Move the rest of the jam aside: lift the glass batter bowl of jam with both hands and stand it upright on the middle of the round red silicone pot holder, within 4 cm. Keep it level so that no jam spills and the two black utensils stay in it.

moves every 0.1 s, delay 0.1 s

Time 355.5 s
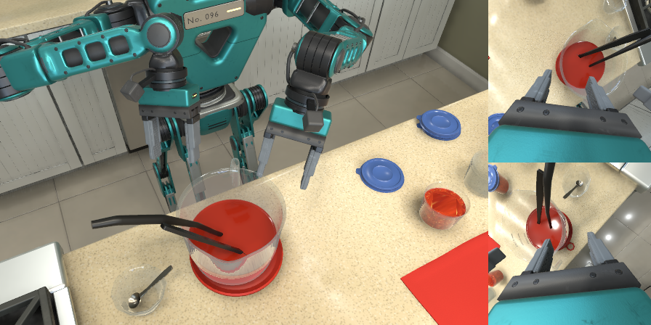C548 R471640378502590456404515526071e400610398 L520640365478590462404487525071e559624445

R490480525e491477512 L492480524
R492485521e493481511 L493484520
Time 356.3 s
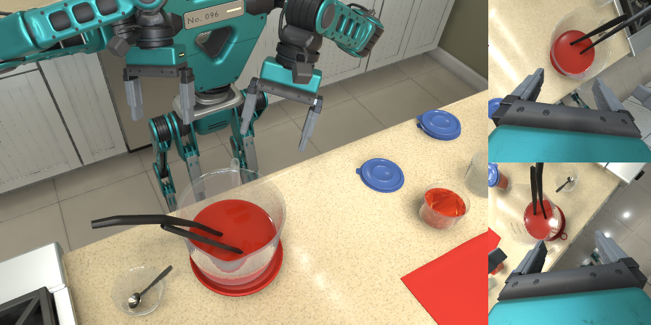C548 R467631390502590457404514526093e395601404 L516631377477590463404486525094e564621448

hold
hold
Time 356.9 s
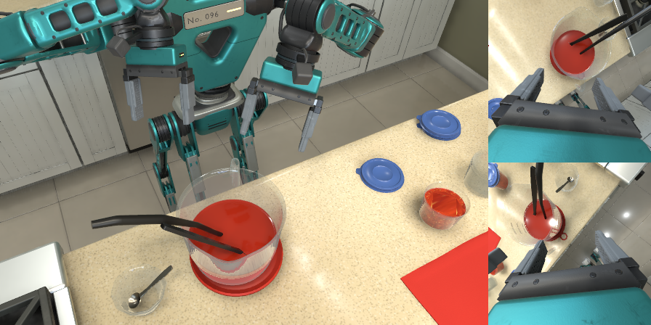C548 R467631390502590457404514526093e395601403 L516631377477590463404486526094e564621448

done
